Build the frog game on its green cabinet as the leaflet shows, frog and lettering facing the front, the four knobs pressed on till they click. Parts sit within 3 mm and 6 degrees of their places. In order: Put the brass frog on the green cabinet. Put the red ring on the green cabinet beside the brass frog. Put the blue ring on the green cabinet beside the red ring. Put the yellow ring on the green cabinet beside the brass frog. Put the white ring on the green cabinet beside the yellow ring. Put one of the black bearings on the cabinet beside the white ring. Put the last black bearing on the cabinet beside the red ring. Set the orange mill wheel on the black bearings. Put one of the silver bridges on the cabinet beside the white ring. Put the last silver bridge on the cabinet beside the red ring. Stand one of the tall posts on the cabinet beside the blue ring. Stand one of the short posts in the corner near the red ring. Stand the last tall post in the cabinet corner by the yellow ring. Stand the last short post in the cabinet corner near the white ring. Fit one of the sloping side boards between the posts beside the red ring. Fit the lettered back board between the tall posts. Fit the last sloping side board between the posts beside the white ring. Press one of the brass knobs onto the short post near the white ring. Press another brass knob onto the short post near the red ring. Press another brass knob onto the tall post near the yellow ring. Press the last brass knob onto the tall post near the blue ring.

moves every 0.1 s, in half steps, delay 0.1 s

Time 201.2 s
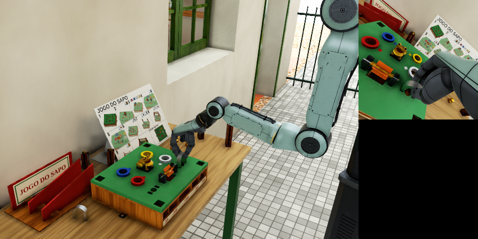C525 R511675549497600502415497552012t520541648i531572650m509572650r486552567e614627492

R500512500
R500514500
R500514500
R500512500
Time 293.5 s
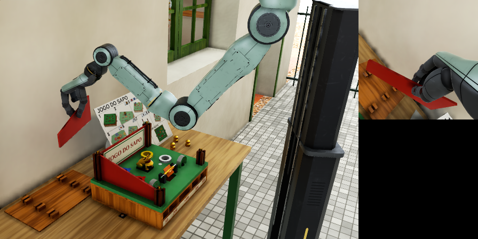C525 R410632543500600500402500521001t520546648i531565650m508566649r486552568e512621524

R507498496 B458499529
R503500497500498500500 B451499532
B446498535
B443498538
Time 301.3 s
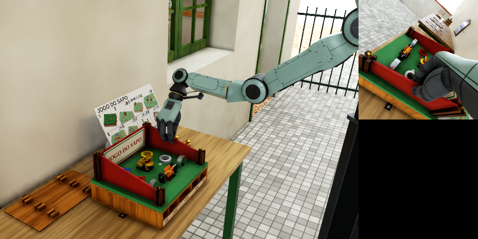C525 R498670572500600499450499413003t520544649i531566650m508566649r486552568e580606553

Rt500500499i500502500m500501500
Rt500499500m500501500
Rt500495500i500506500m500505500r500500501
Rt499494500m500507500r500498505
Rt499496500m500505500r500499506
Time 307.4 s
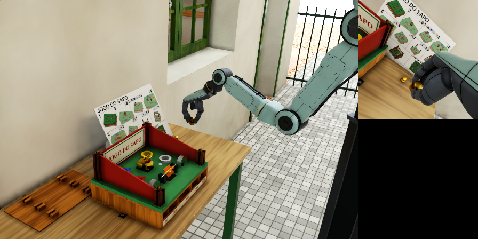C525 R524664608500600504415498553013t520540648i531571650m508572650r486551567e612631539

R513488379502498497500
R514498377
R515504376
R513504374500498497500
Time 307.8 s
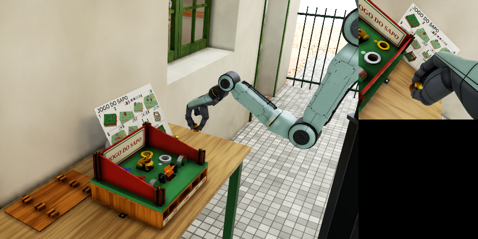C525 R527661581501600506415498552013t520540648i531571650m508572650r486551567e620637525

R513504379501498498500t500515496
R510504397
R508506420
R504516454498498499500
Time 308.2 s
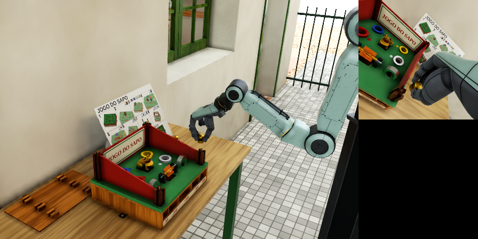C525 R530661557501600507415498552013t519539648i531571649m508572650r486551567e631640515

R501524481
R499518494
hold
R500502500
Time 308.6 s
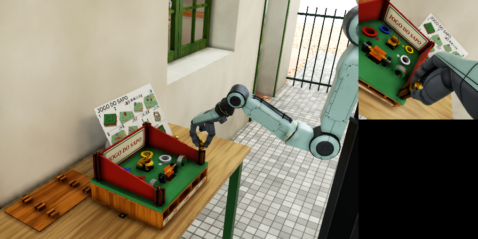C525 R530664552502600507414498551013t519539648i531571649m508572650r486551567e634640513

hold
hold
R501504498505500503500
R501504498508500506500
R501506498507500505500
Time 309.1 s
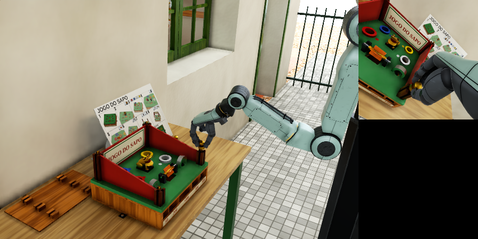C525 R530665552501600509414496551013t519539648i531571649m508572650r486551567e635640512

R501510498
R500514500
R499514502
R500514500
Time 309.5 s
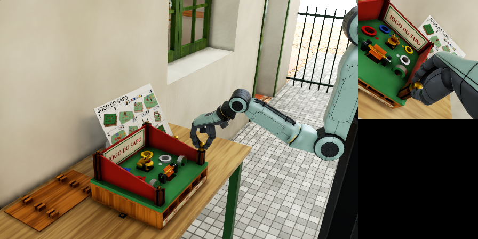C525 R530666552499599511414494551013t519539648i531571649m508572650r486551567e637640512

R500512500
hold
hold
R500510500t502519494i498492498m499488495
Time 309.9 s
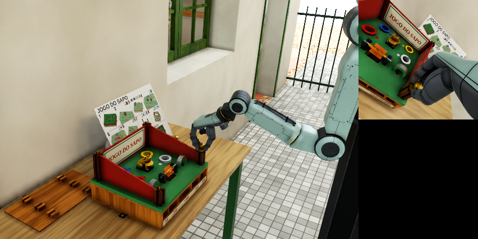C525 R530668552499599511414494551013t519539648i531571649m508572650r486551567e637640512

R500514500t503525491i498489497m499485493
R502518501t503526490i498488496m499485492
R502522501
R500526500
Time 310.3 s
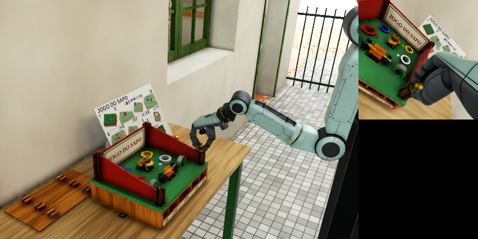C525 R530668552498599511414493551012t519540648i531570650m509572650r486551567e638640511

R500530500t504526490i497487495m499486493
Rm499486494
hold
hold
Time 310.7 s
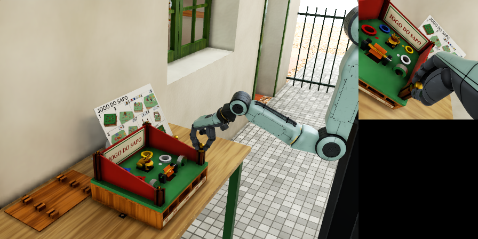C525 R530668552498599511414492551012t518540648i530570649m509572650r486551567e638640511

R502514501t502514496i499494498m499493497
R503500500t501500500i500499500m500499500
R500500500t500499500i500501500m500501500
R500500500
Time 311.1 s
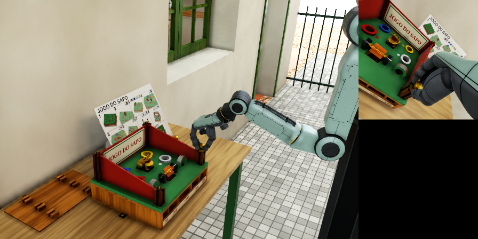C525 R530668552499599511414494551014t519539648i531571650m508572650r486551567e638640511

Rt500500499i500501500m500501500
Ri500501500m500501500
Rt500496500i500505500m500505499r500500501
Rt500492501i500510500m500509499r500498506
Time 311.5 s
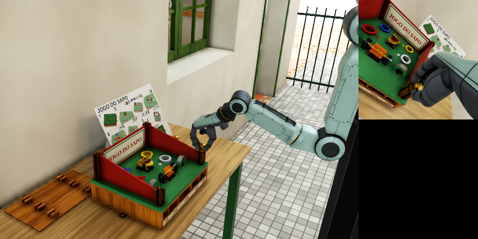C525 R531668552499599511414494551017t518537647i531572650m508575650r486551568e638640511

R499500502t501492501i500511500r500499506
R499500502t501496501i500506500m500503500r500499506
Rt501500500i500501500r500499506
Rr500499506
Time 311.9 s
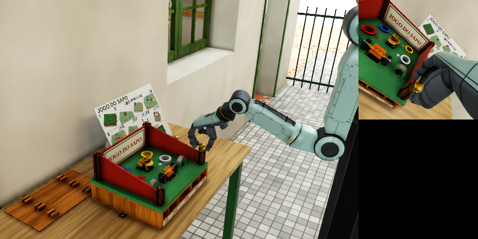C525 R530667553499599511414494551034t519530649i531583650m508582649r486550574e637640512

Rt500501500r500499504
hold
R500492500t500496500i500504500m500505500r500500501
R500470500t500492500i500508500m500508500
